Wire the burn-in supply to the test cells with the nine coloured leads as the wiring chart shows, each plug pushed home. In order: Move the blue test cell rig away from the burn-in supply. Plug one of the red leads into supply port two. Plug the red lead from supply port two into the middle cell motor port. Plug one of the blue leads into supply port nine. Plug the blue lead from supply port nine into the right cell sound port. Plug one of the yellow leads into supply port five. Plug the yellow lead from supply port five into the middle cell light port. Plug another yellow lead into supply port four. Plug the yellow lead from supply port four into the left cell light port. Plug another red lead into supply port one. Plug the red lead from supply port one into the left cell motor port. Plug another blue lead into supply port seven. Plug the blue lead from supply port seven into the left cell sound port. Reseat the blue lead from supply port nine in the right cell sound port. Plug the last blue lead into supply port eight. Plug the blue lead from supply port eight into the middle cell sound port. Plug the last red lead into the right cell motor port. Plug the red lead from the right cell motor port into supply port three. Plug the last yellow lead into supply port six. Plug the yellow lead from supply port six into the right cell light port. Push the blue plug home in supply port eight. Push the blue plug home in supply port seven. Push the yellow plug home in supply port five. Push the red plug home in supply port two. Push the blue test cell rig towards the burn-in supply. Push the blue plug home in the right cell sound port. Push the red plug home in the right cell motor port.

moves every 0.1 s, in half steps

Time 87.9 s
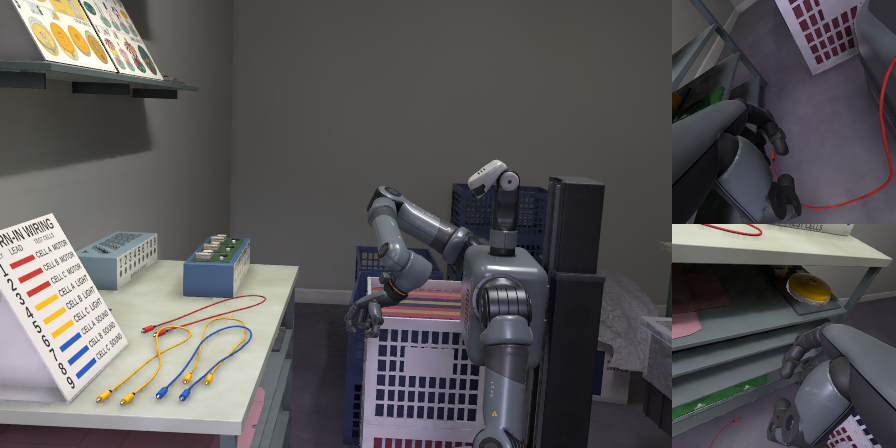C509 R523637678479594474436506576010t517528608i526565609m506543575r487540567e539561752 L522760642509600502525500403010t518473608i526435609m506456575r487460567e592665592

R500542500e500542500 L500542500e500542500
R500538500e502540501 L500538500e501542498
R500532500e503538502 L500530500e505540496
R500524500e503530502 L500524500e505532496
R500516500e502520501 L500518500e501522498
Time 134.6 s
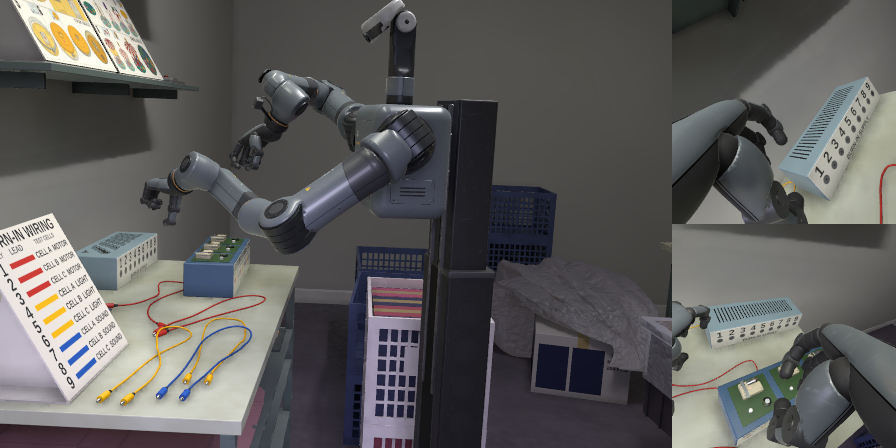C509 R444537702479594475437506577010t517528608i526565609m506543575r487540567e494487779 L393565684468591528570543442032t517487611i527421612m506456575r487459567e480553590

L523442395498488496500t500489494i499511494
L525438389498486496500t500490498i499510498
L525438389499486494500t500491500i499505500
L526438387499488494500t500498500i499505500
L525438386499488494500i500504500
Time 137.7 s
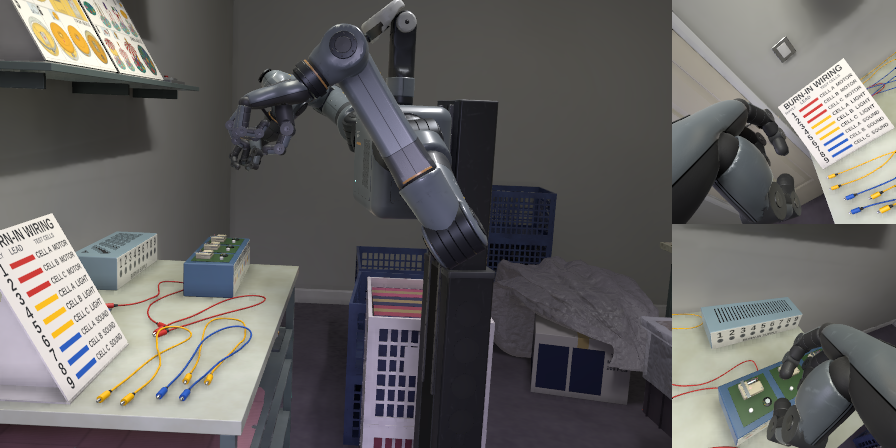C509 R444537702479594475437506577010t517528608i526565609m506543575r487540567e494487779 L468515540481598499598520504010t518472607i526435609m506456575r487460567e553546543

B500500505
L500500500 B500500517
B500500531
L502500497 B500500533
B500500521
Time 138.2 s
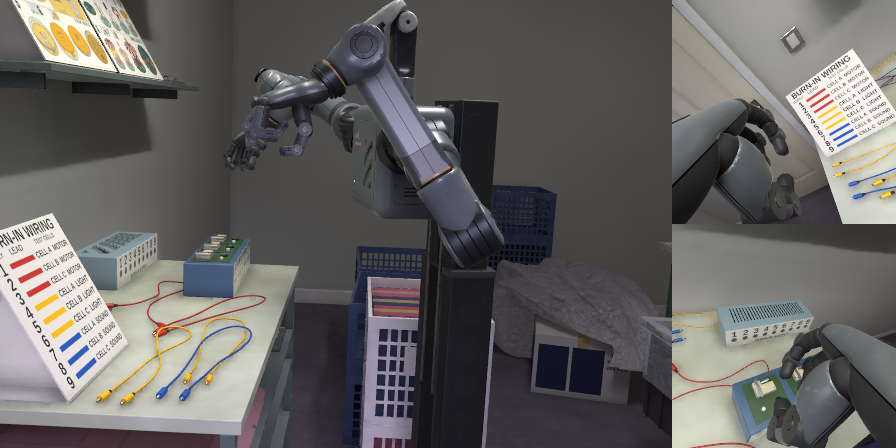C509 R441537694481594473431506572010t517528608i526565609m506543575r487540567e486487775 L477515535481598498597519511010t518472607i526435609m506456575r487460567e561546543

L500500500
hold
hold
L499500502
hold
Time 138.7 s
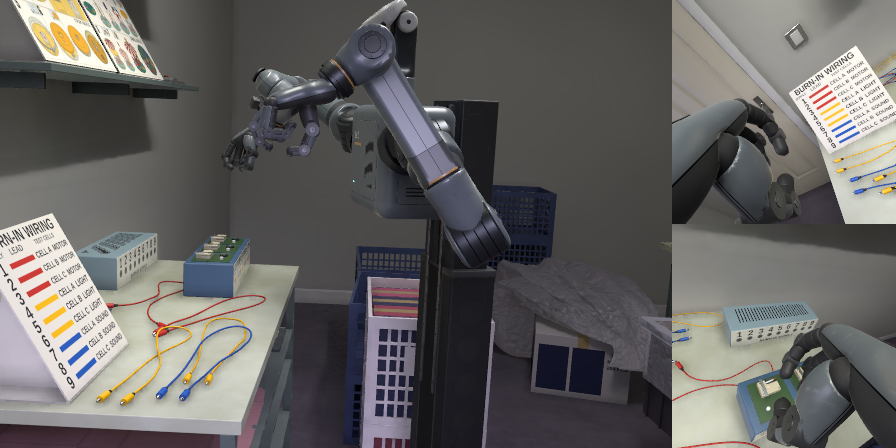C509 R441537693481594473431506572010t517528608i526565609m506543575r487540567e484487774 L479515534481598498597519512010t518472607i526435609m506456575r487460567e563546544

hold
hold
hold
hold
R500504500 L500504500
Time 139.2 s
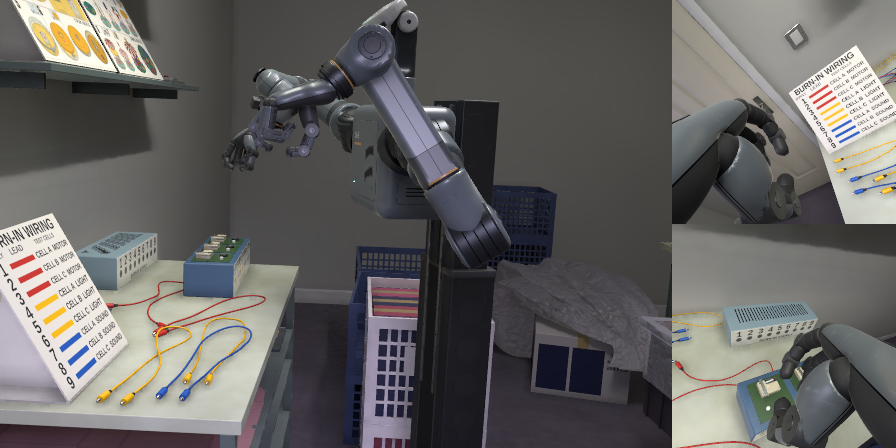C509 R441537693481594473431506572010t517528608i526565609m506543575r487540567e485487774 L479515534481598498597519512010t518472607i526435609m506456575r487460567e562546544

R501512498e500514500 L501514498e500514500
R501526498e500528500 L500526500e498526499
R500536500e502538501 L500536500e498536499
R499544502e500542500 L499544502e502544501
R499554502e498546499 L500554500e504550505
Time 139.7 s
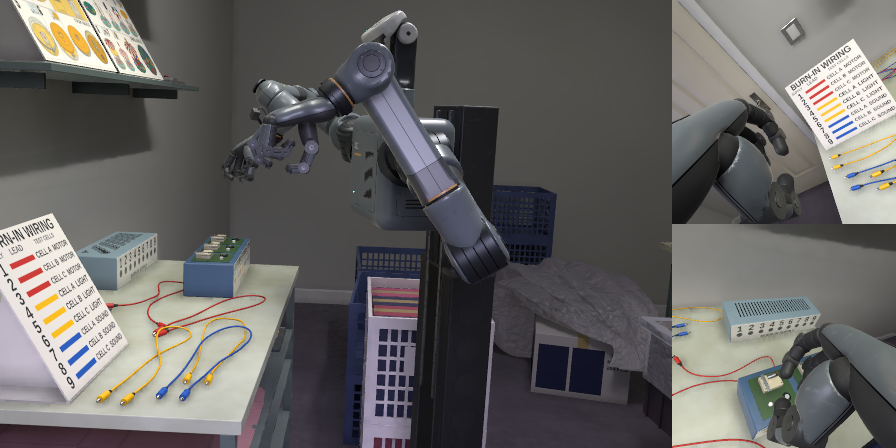C509 R441545693481594473431506572010t517528608i526565609m506543575r487540567e485495774 L479524534481598498597519512010t518472607i526435609m506456575r487460567e563554544

R500552500e498546499 L500552500e504548505
R500544500e500542500 L500544500e502544501
R500540500e500540500 L500540500e500540500
R500538500e500540500 L500538500e498540499
R500538500e500540500 L500538500e498540499
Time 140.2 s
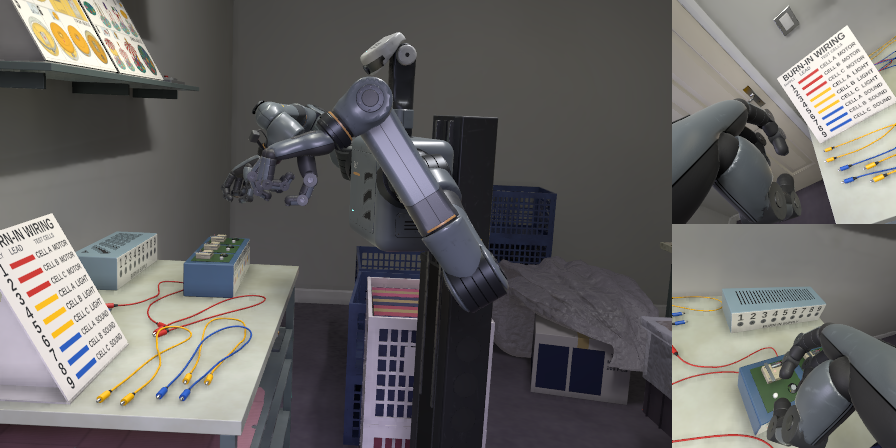C509 R441558693481594473431506572010t517528608i526565609m506543575r487540567e484507774 L479536534481598498597520512010t518472607i526435609m506456575r487460567e563566545

R500540500e500540500 L500540500e500540500
R500542500e500540500 L500542500e500540500
R500540500e500542500 L502540501e500540500
R500538500e500542500 L502538501e498540499
R500538500e500540500 L500538500e498540499
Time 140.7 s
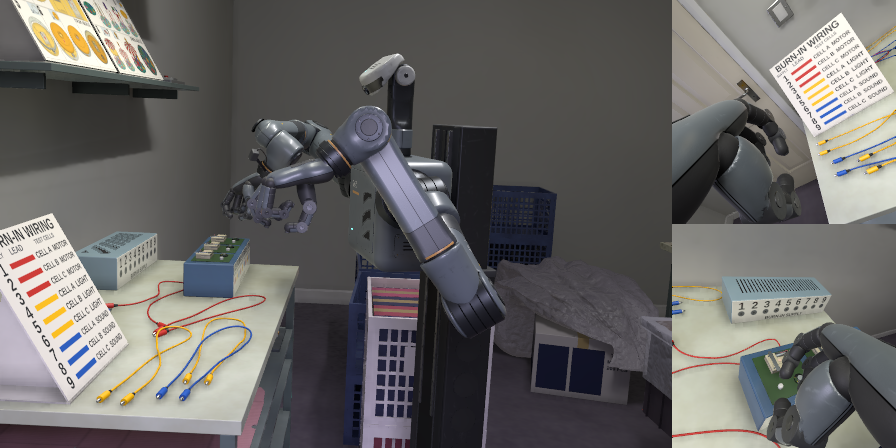C509 R441569693481594473431506572010t517528608i526565609m506543575r487540567e484518774 L479547534481598498597519512010t518472607i526435609m506456575r487460567e563577544

R500540500e500540500 L500540500e500540500
R500540500e502540501 L500540500e500540500
R500538500e502540501 L500538500e498538499
R500532500e502538501 L500532500e496534495
R500522500e503530499 L500520500e496524495
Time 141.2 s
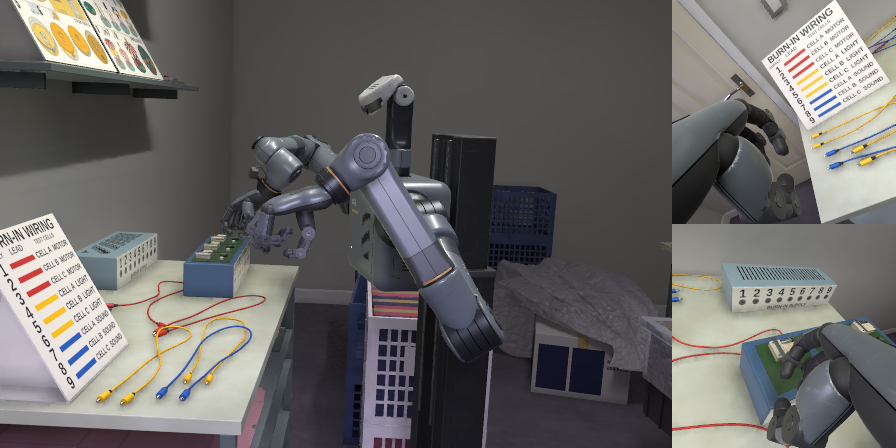C509 R441579693481594473431506572010t517528608i526565609m506543575r487540567e484529774 L479558534481598498597519512010t518472607i526435609m506456575r487460567e563588544

Re500516500 L500508500
R502502501
hold
hold
L500502500
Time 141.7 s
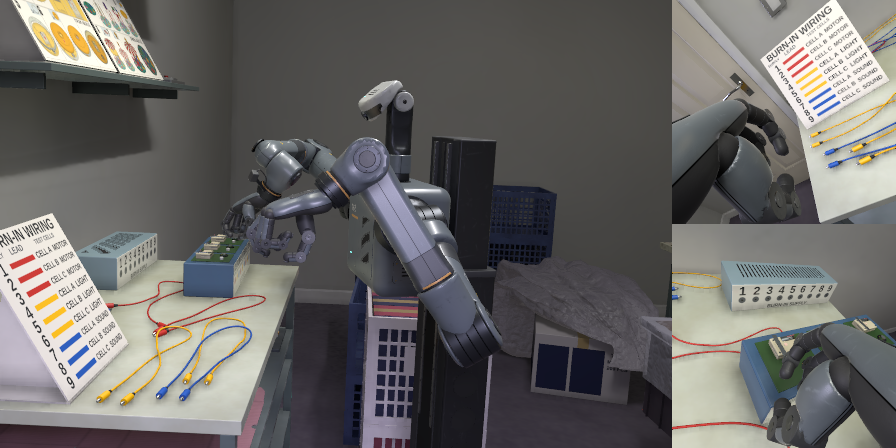C509 R441580693481594473431506572010t517528608i526565609m506543575r487540567e485531774 L479559534481598498597519512010t518472607i526435609m506456575r487460567e562589543

R497500498500498500500
R485488483500490500500
R470474462500478500500
R451476440500464500500
R438486424500454500500
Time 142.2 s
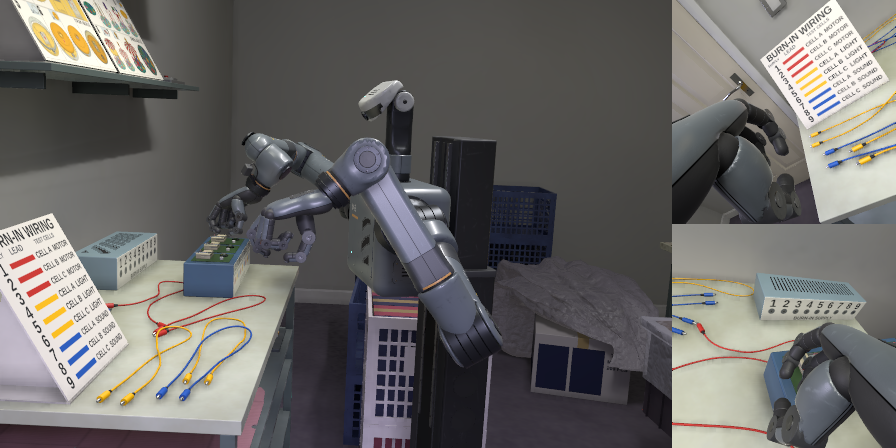C509 R433576683487595470417506556010t517528608i526565609m506543575r487540567e478533771 L479559534481598498597520512010t518472607i526435609m506456575r487460567e562589544

R436496417500450500500
R438502414500448500500
R442508414500446500500
R445516417499448502500
R448524416499448502500
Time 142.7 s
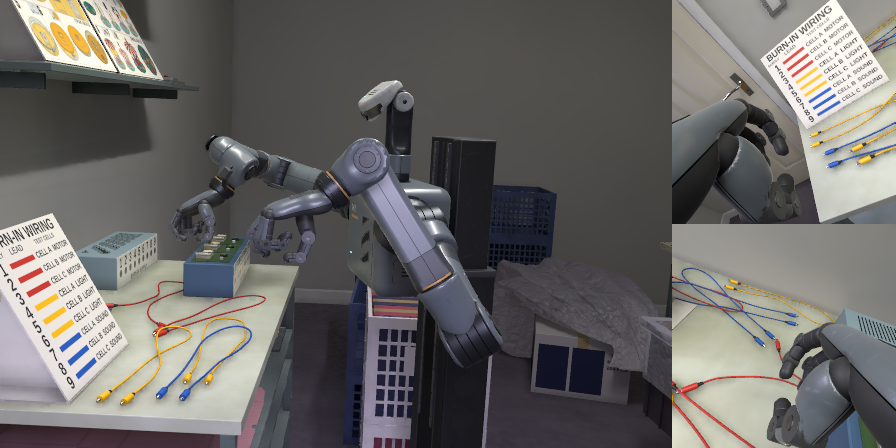C509 R418578660503595468401507510010t517528608i526565609m506543575r487540567e462542760 L479559534481598498597519512010t518472607i526435609m506456575r487460567e563589544

R452528418499448502500
R455538421498448499500
R458548420498448499500
R462564421499448502500
R469582425499450502500
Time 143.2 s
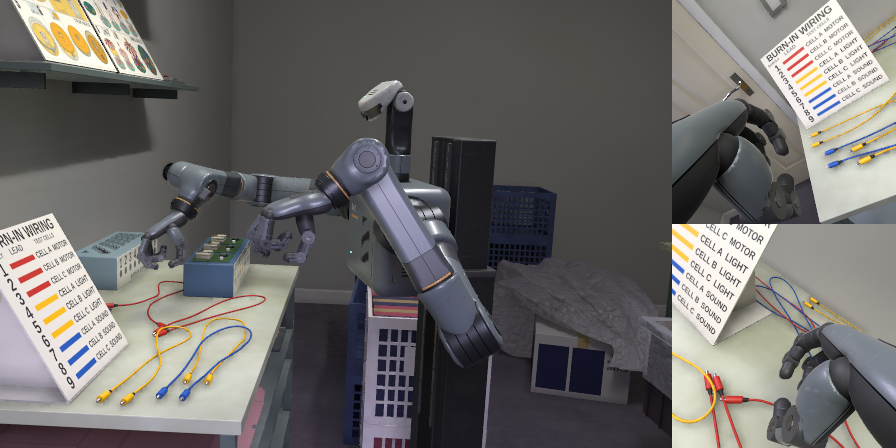C509 R406593636520595475410508458010t517528608i526565609m506543575r487540567e449556742 L479559534481598498597519512010t518472607i526435609m506456575r487460567e563589544

R480596438497460501500
R488604453497470501500
R496590471499482502500
R503566485499492502500
R505536493
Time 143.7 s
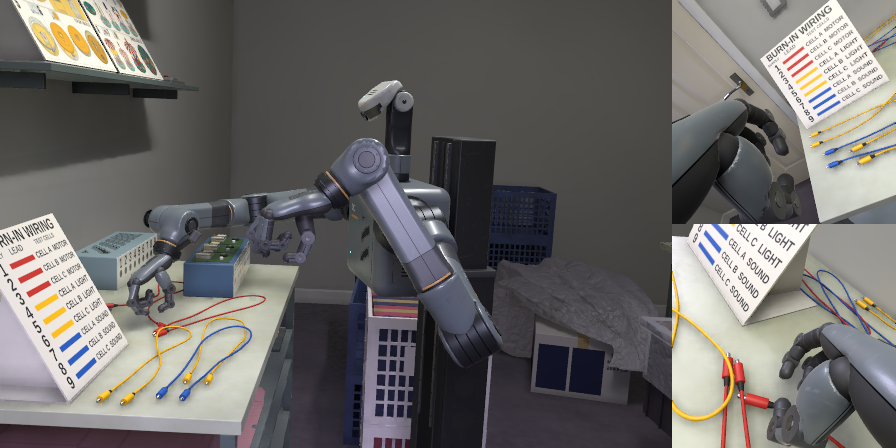C509 R405612629524595478417507444010t517528608i526565609m506543575r487540567e448566735 L479559534481598498597519512010t518472607i526435609m506456575r487460567e563589544

hold
hold
R512514496500502500500
R523528491
R520532492500502500500
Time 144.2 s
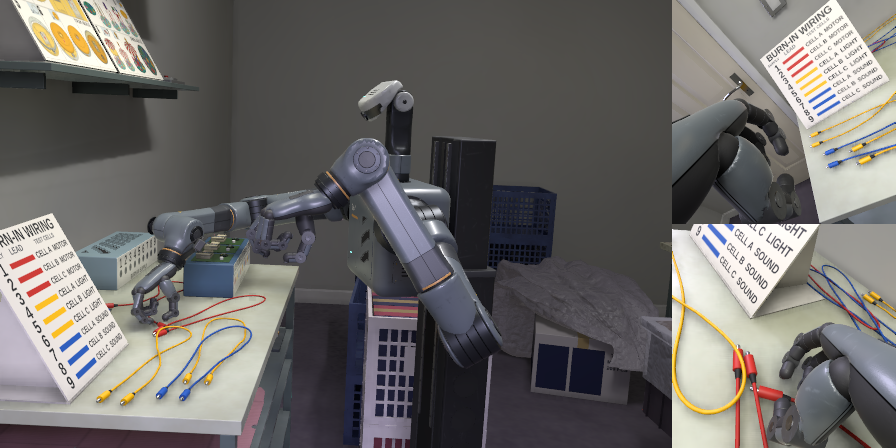C509 R408617627523595477417507445010t517528608i526565609m506543575r487540567e448568735 L479559534481598498597519512010t518472607i526435609m506456575r487460567e562589544

R509526497
R502514501
hold
R499506502
Rt500502500i500497500
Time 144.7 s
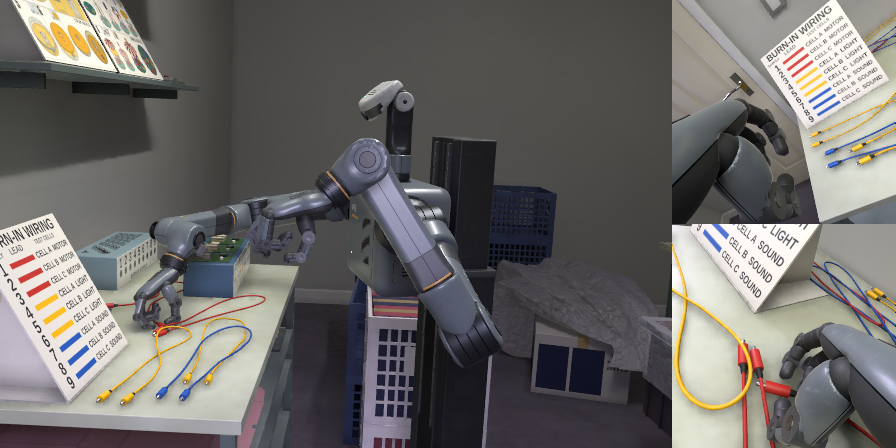C509 R409618627523594476416507445010t517528607i526565609m506543575r487540567e448569735 L479559534481598498597520512010t518472607i526435609m506456575r487460567e563589544

Rt500504500i500495500
hold
Ri500495500
Ri500496500
Rt500501500i500496500
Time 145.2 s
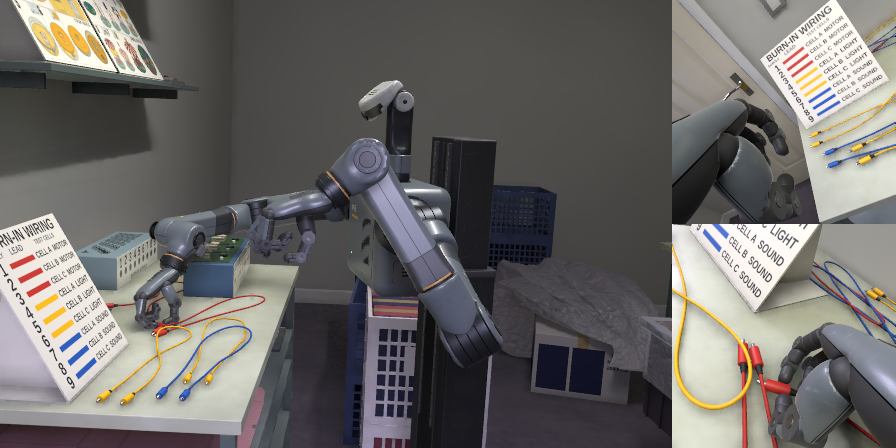C509 R409619627523594477416507445003t518532607i525558608m506543575r487540567e448569735 L479559534481598498597519512010t518472607i526435609m506456575r487460567e563589544

Rt500502500i500496500
Rt500503501i500498501
Rt499500500i500499500
Rt500503499i500497498m500500498r500500498
Rt500504499i500496498m500500497r500500497
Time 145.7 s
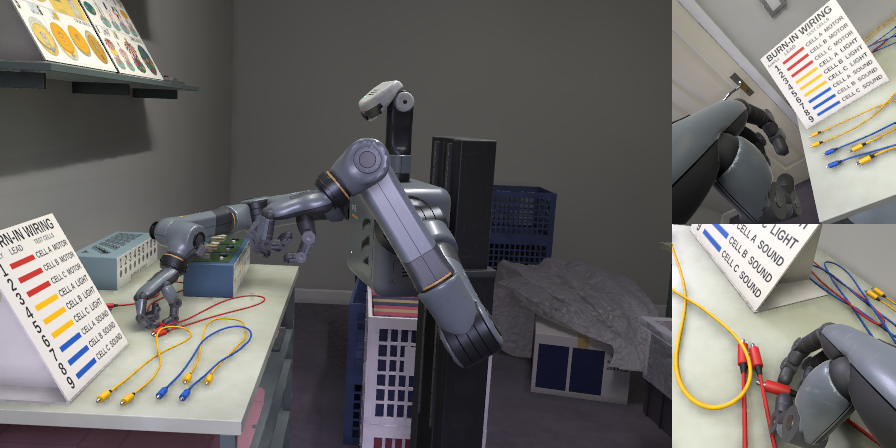C509 R409619627523594477416507445001t518533607i525556608m506544574r487540566e448569735 L479559534481598498597519512010t518472607i526435609m506456575r487460567e563589544

hold
Rm500500497r500500497
Rm500500497r500500497
hold
Rm500500497r500500497
Rt500504499i499495498m500500497r500501498
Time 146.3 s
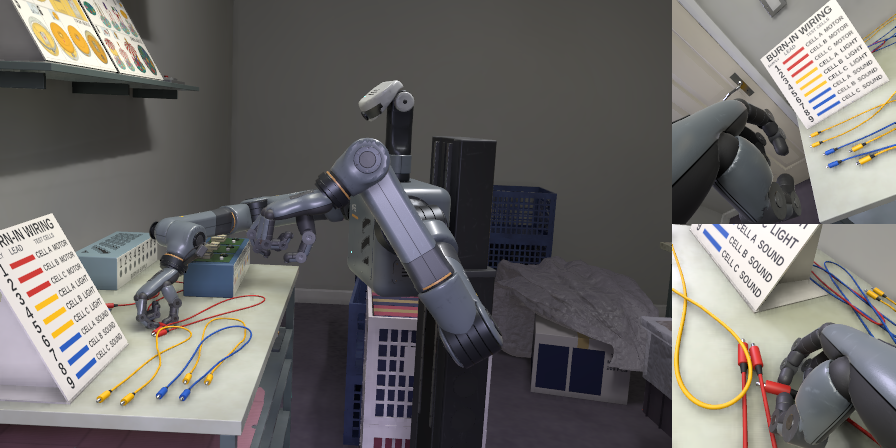C509 R409619627523594477416507445000t518533607i525556608m506544569r487540561e448569735 L479559534481598498597520512010t518472607i526435609m506456575r487460567e563589544

Rt501509497i500492496m500500497
Rt501512495i499488493m500500497r500501498
Rt501513495r500501498
R499504502t502512495m500501498
R499494502m500501498r500501498
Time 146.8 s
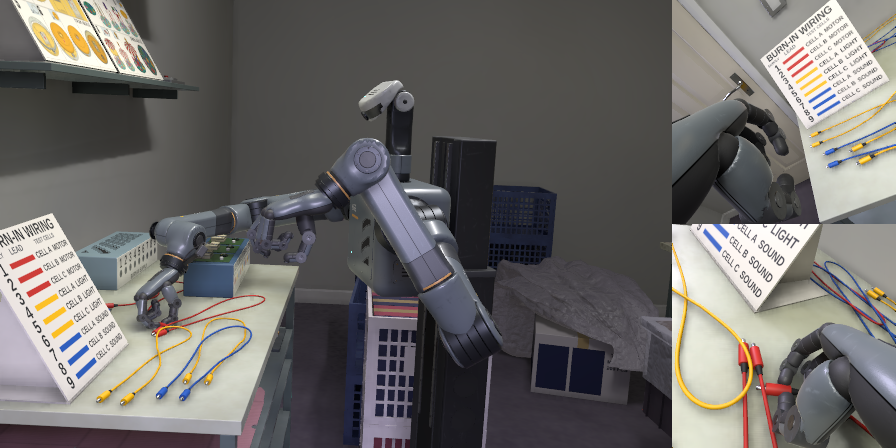C509 R409619627523594477416507445000t516535606i525555608m506544565r487542558e448569735 L479559534481598498597520512010t518472607i526435609m506456575r487460567e563589544

R499482502
R496458502500502500500t503510496i499490495r500501499
R495438507500506500500t503506498i500494497
R488414518500516500500t502504498i499495497
R477396533501528498500t502506498i499494497
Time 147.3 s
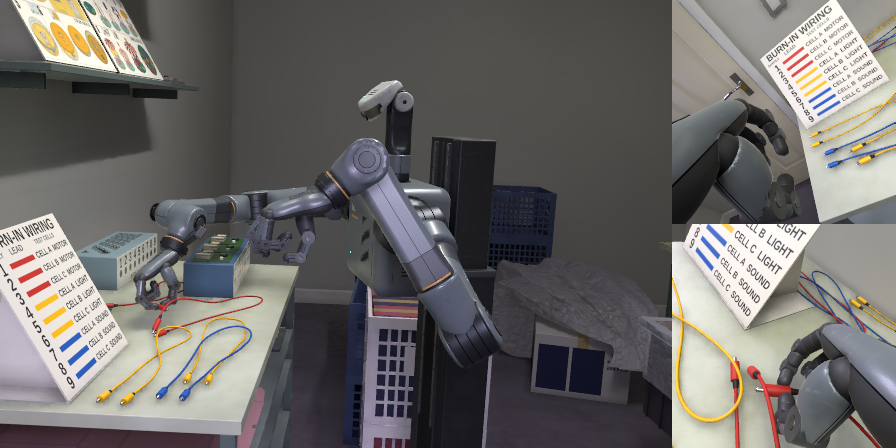C509 R407606629521595476413507451000t516534607i525555609m506545564r486543556e448563737 L479559534481598498597519512010t518472607i526435609m506456575r487460567e562589544

R469400549501540498500
R465418561501550498500t502508497i499492496
R465438566501552498500t503510496i499491495
R465450568501552498500t503511495i499490494
R468460572502554497500t504512495i499489493
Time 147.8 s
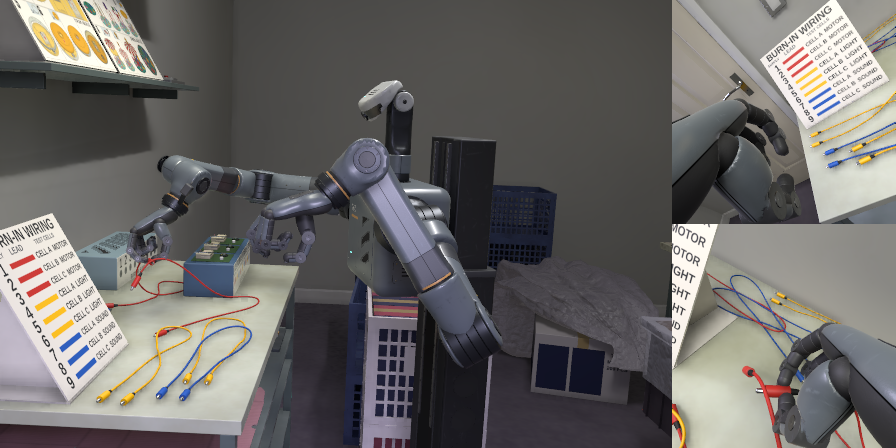C509 R398585645510594469401509493000t515534607i525554609m506545564r486543556e450550744 L479559534481598498597519512010t518472607i526435609m506456575r487460567e562589544

R470470572502554497500t504514494i499487492
R472478573501554498500
R475482575501554498500
R480486576499552497500
R481490574499552497500
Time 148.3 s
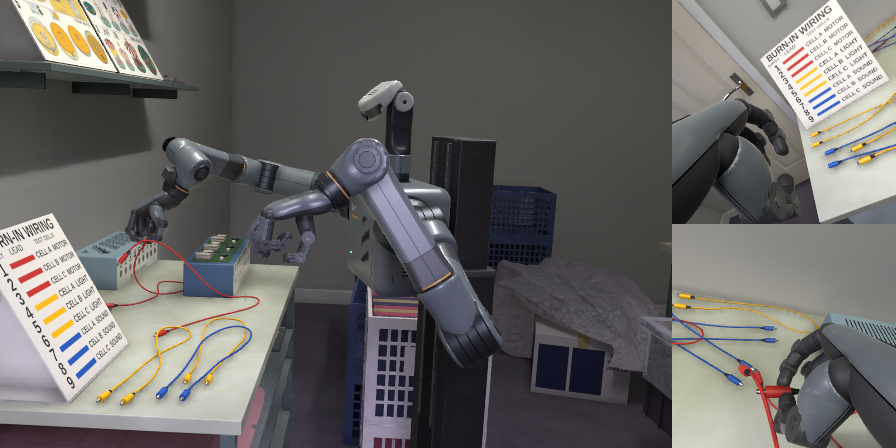C509 R390579665496594467410511542000t515535607i525554609m506545564r486543556e453544749 L479559534481598498597519512010t518472607i526435609m506456575r487460567e563589544

R484494574502554497500
R487500576502554497500
R490504575499552497500
R491508574499552497500
R494510573499554497500
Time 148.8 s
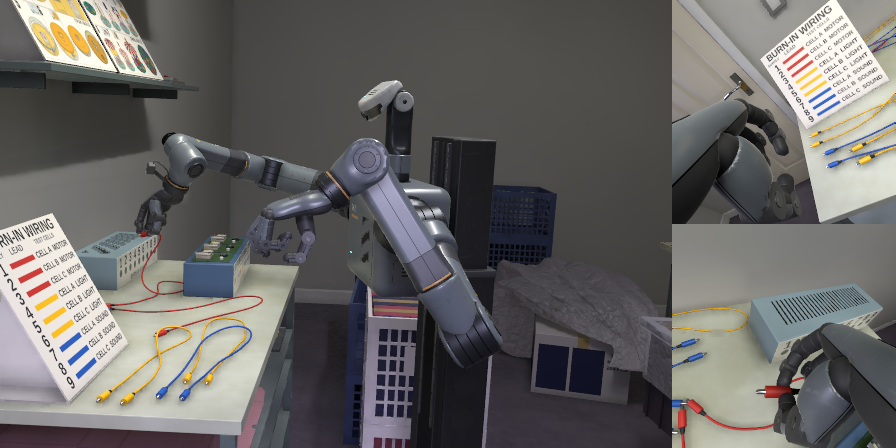C509 R386579686483594471442514580000t515535607i525554609m506545564r486543556e456542753 L479559534481598498597519512010t518472607i526435609m506456575r487460567e563589544

R497516568499554497500
R500522568501554498500
R500526568500552500500t504511495i499489493
R501536566498552499500t504512494i499488492
R502548564498552499500t504509496i499491495
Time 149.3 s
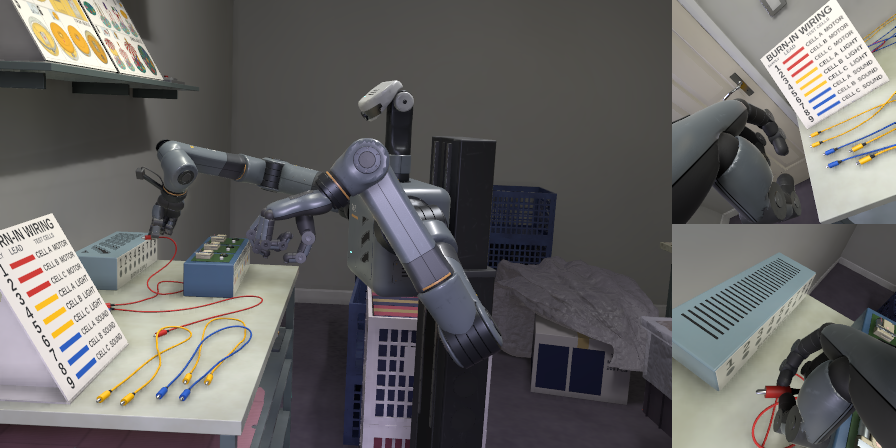C509 R385585705472594482489516598000t515535607i525554609m506545564r486543556e457543755 L479559534481598498597519512010t518472607i526435609m506456575r487460567e563589544

R500568556498550499500t504506497i500494496
R499582548498544499500
R497576532501528498500i500493496
R499558516500514500500i500494496
R499532504
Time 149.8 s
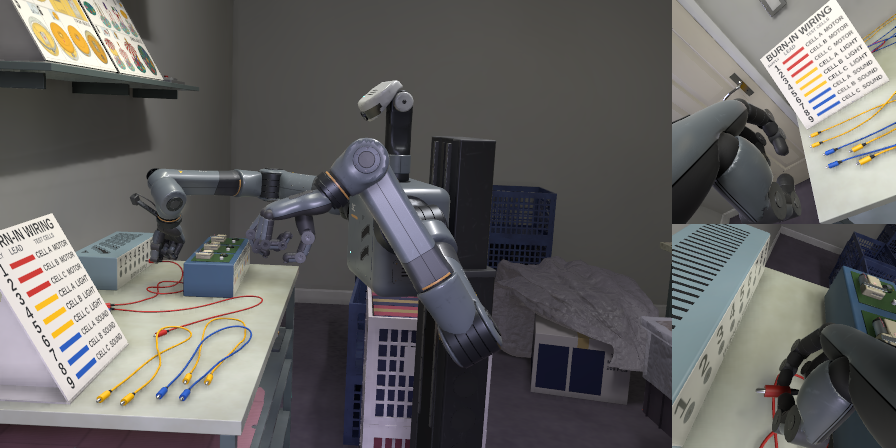C509 R384604716468594490522517596000t516534608i525554609m506545564r486543557e457551755 L479559534481598498597519512010t518472607i526435609m506456575r487460567e562589544

hold
R500500500
hold
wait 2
R492504502502506501500
R482510502501512503500
